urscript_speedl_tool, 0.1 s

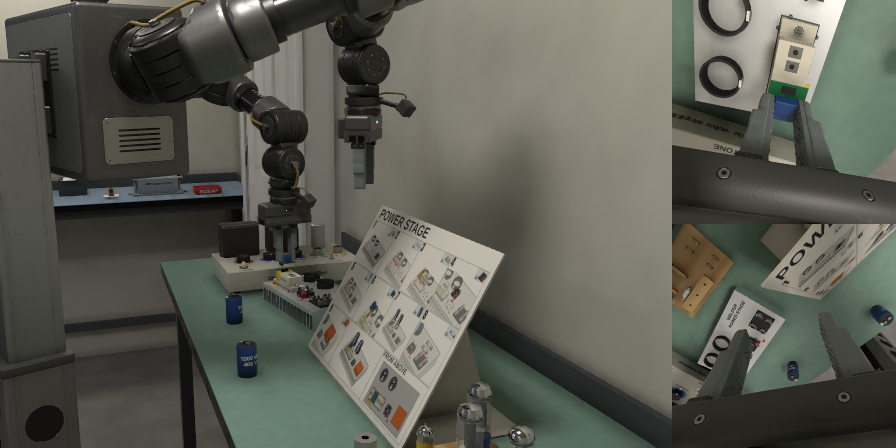R 50 177 1316, 0 100 0, -26 0 -97, 60. L -116 379 1562, 0 100 0, -87 0 -49, 19. Base. Camera 490, 0 19 98, 100 1 0

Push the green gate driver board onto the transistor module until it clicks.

speedl(in_tool([0.000, 0.000, 0.000, 0.00, 0.00, 0.00]), a=5) # right
rq_move(116) # right
speedl(in_tool([-0.003, 0.003, 0.017, 0.03, 0.36, -0.09]), a=5) # left
rq_move(254) # left
set_base([0.000, 0.000, 0.00])
